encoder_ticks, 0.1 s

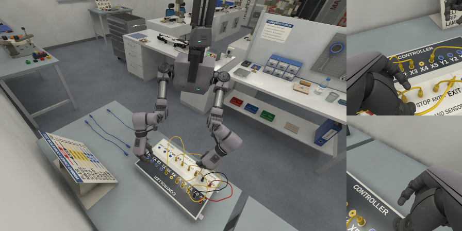R joints 55 -9 76 5 -95 28, 697 -138 177, -3 42 -91, 98 -18 -11, 11, tips 15 28 124, 22 65 125, 5 44 74, -11 40 66, -27 38 60. L joints 59 -3 72 29 -110 2, 644 138 174, -35 -29 -89, -88 43 20, 11, tips 15 -28 124, 22 -65 125, 5 -43 74, -11 -40 66, -27 -37 60. Torso joints 338. Base. Camera 1130 33 936, -72 -10 -68, -20 98 6
2669,1946,2918,2102,967,2362,11,15,28,124,22,65,125,5,44,74,-11,40,66,-27,38,60,2714,2015,2873,2380,792,2073,11,15,-28,124,22,-65,125,5,-43,74,-11,-40,66,-27,-37,60,338,0,0,2048

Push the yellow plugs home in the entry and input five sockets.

2706,1941,2901,2024,942,2314,11,15,28,124,22,65,125,5,44,73,-11,40,66,-27,38,60,2731,2003,2906,2266,787,2068,11,15,-28,124,22,-65,125,5,-43,75,-12,-40,66,-27,-38,59,338,0,0,2048
